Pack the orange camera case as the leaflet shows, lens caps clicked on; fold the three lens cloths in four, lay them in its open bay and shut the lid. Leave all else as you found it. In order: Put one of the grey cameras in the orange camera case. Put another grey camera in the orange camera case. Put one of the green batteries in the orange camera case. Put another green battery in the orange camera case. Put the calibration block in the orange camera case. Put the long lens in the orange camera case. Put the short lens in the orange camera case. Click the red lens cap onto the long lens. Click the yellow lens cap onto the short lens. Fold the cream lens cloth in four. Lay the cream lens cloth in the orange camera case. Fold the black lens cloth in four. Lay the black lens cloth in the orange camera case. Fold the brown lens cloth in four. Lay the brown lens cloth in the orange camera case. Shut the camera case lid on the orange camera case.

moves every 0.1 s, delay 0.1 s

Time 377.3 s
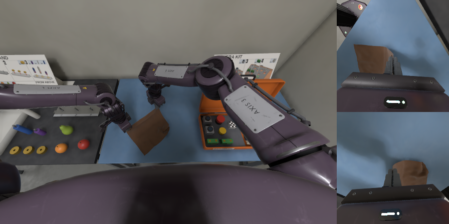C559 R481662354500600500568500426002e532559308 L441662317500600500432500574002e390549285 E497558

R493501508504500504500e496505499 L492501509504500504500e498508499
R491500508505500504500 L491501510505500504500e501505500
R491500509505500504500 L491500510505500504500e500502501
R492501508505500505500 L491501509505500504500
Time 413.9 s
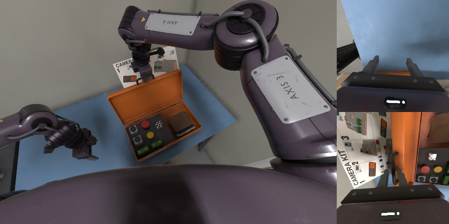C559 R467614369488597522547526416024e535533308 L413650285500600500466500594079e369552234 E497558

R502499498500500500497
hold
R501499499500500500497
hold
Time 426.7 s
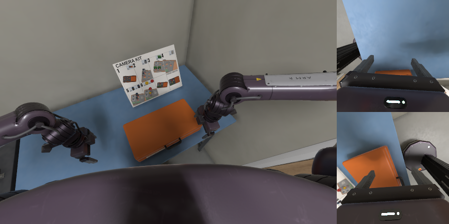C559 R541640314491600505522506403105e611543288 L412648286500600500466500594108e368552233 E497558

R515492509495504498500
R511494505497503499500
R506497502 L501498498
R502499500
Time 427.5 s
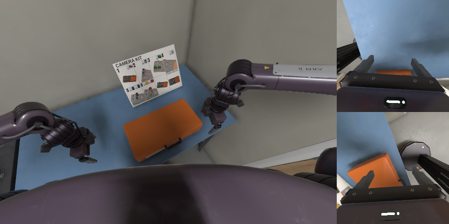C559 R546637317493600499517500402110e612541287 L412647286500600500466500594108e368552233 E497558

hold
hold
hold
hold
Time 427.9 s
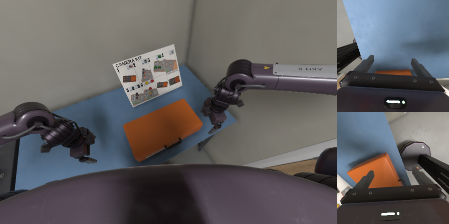C559 R546637317493600499517500402110e612541287 L412647286500600500466500594108e368552233 E497558

done
